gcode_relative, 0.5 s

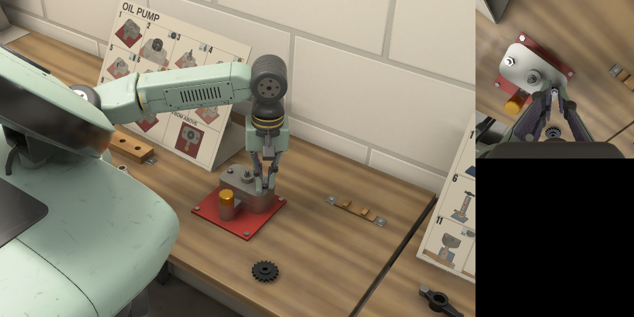R 665 -3 81, 0 0 -100, 59 -81 0, 11. Base. Camera -171 -541 914, 64 46 -62, 59 -81 0

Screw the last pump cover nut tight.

G91 G1 X-0.3 Y-0.3 Z-0.1 A-0.1 B0.1 C-62.8 S0.0
